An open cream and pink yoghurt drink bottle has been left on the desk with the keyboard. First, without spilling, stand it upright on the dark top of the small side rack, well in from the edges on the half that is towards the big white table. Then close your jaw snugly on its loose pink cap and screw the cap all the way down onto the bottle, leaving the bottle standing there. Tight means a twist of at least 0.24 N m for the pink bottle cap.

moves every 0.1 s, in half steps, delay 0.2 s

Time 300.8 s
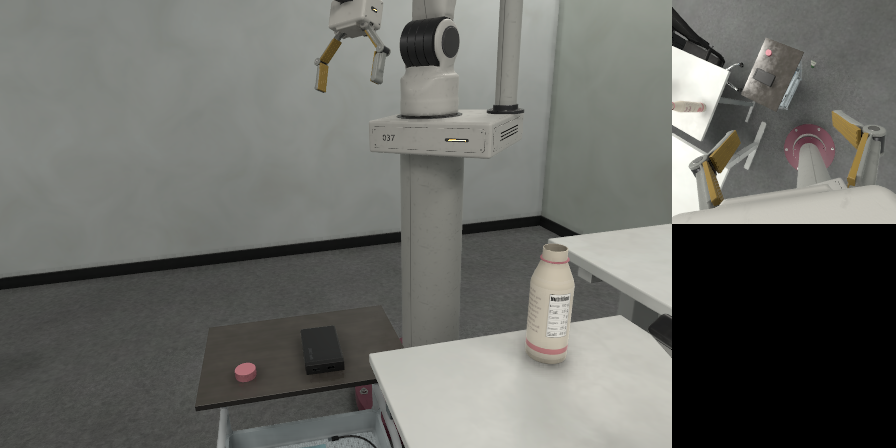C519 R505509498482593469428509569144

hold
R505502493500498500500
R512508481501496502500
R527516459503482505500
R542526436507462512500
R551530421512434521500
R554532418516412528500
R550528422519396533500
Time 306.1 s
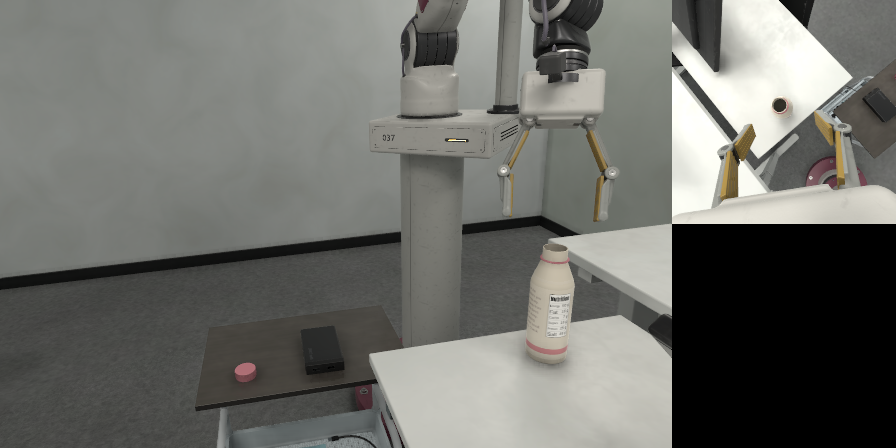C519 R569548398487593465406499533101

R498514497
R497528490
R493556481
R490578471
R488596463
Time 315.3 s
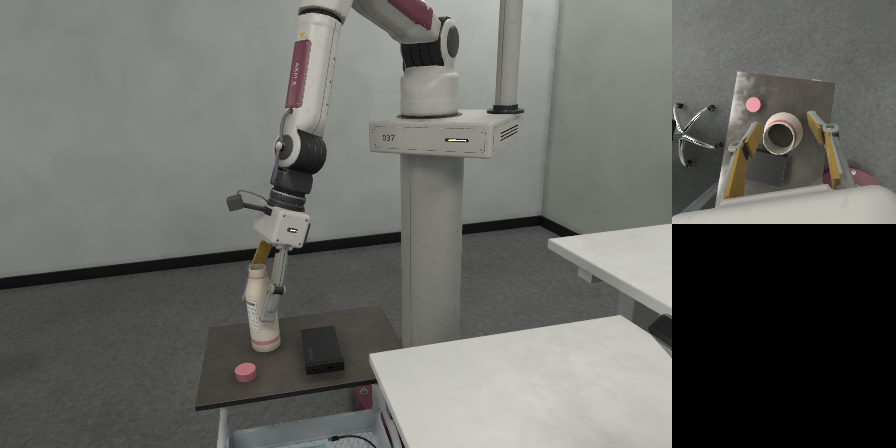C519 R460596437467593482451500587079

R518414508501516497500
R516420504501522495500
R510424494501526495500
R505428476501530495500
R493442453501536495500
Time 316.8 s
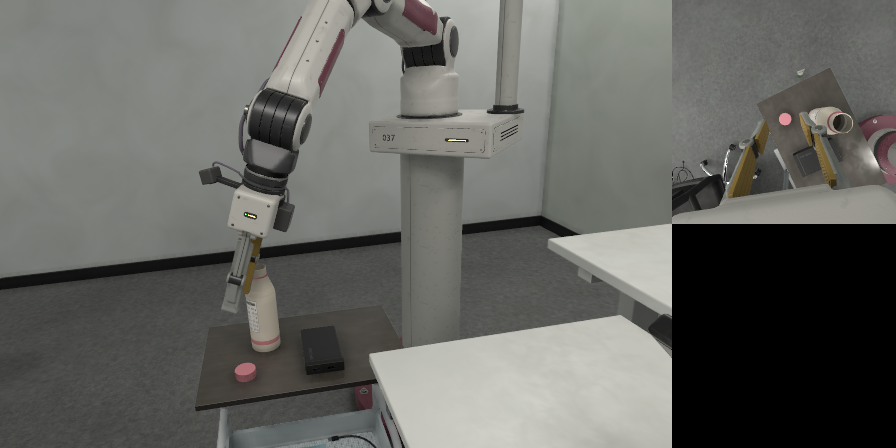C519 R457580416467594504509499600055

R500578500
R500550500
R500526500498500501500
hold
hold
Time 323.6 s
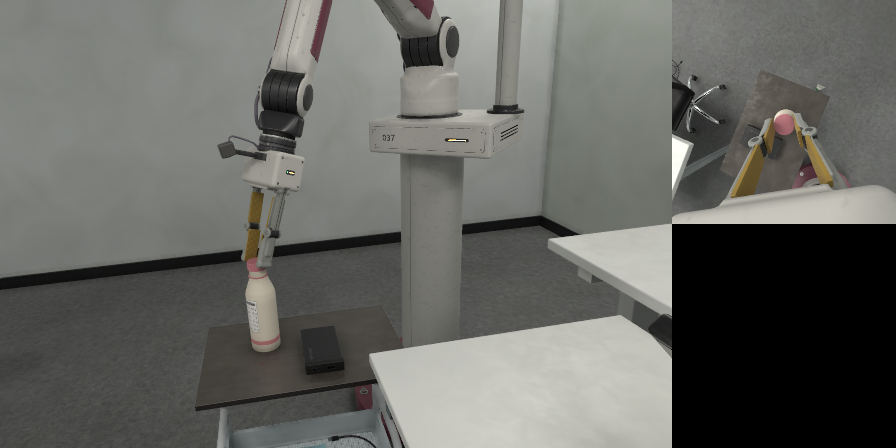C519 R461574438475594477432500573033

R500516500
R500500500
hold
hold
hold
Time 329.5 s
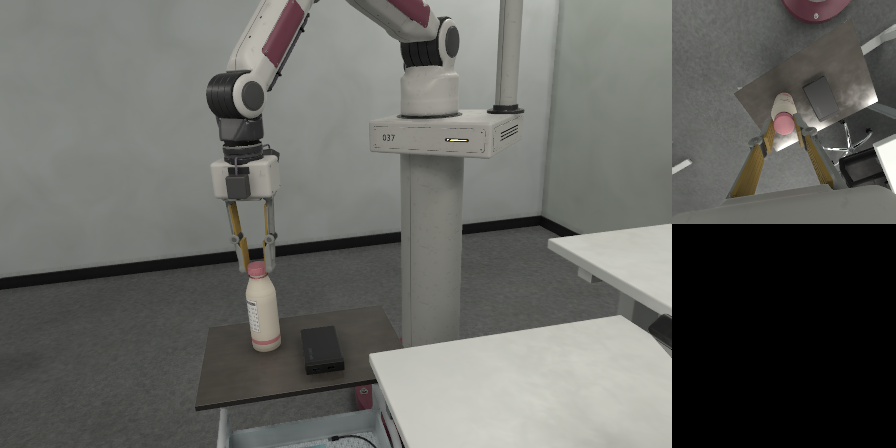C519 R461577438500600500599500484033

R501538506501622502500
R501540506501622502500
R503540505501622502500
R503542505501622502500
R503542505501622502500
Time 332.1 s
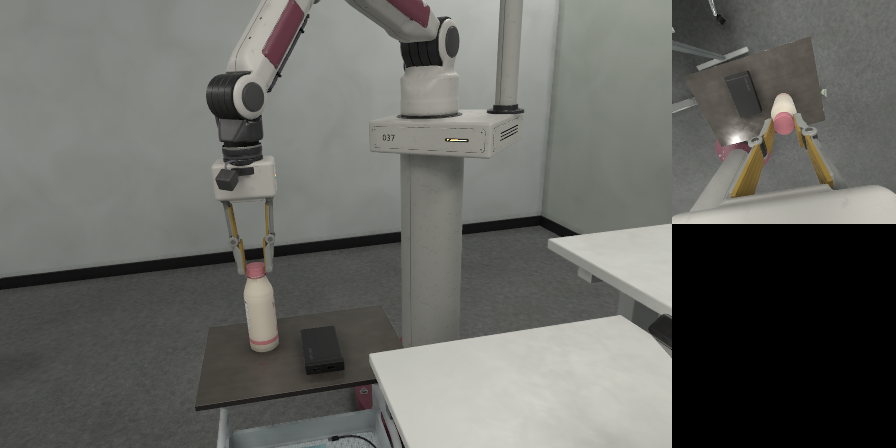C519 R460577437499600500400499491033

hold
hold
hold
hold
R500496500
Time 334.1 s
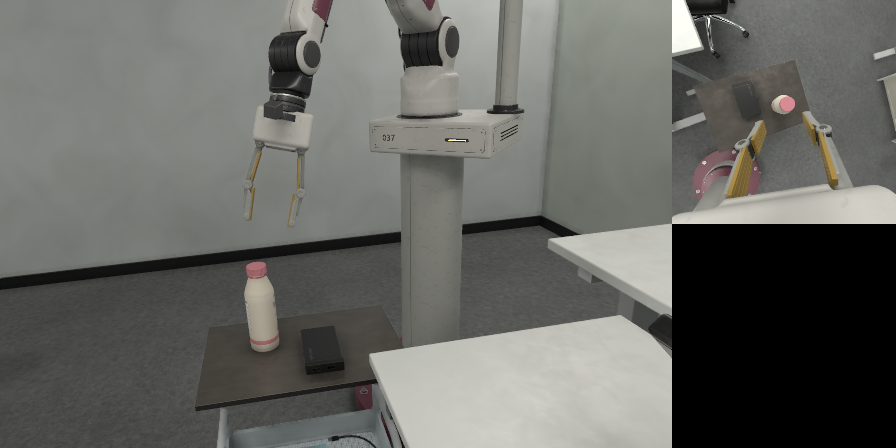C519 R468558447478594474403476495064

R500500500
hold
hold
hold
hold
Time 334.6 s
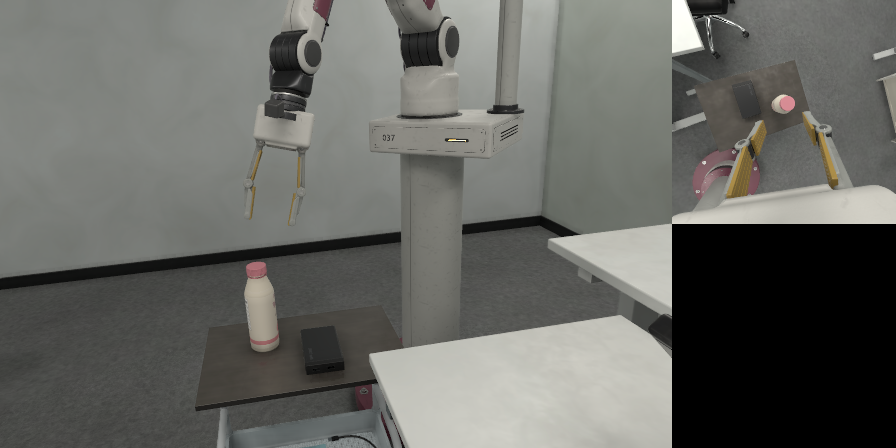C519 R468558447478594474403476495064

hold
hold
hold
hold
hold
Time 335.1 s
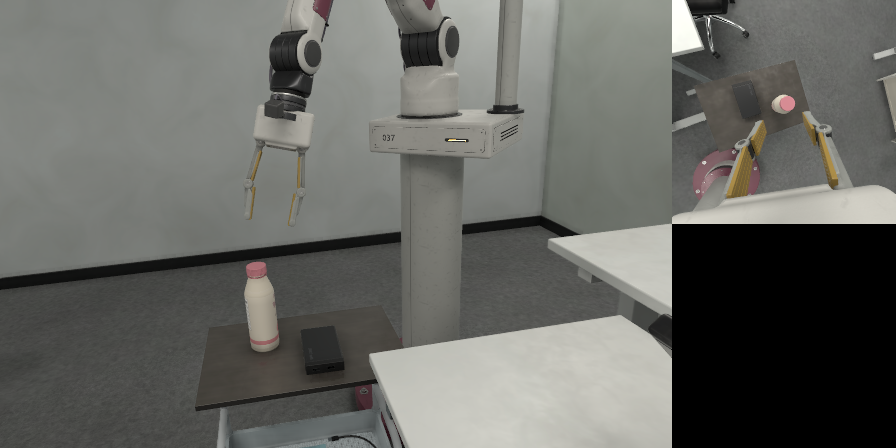C519 R468558447478594474403476495064

done
